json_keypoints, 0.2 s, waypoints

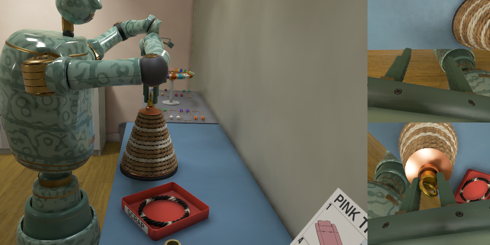R 371 44 291, 1 0 -100, 90 -43 1, 28. L 360 278 356, 1 0 -100, -20 -98 0, 58. Base. Camera 422 -1169 598, 7 95 -31, 100 -5 6
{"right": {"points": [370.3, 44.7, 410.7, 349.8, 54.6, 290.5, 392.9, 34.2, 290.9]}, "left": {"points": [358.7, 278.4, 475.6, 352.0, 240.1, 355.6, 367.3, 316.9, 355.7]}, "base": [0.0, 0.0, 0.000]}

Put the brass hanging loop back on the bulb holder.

{"right": {"points": [370.8, 44.9, 409.2, 344.0, 57.8, 289.0, 399.7, 31.4, 289.5]}, "left": {"points": [359.0, 278.5, 475.4, 352.2, 240.2, 355.3, 367.5, 317.0, 355.5]}, "base": [0.1, 0.0, 0.000]}
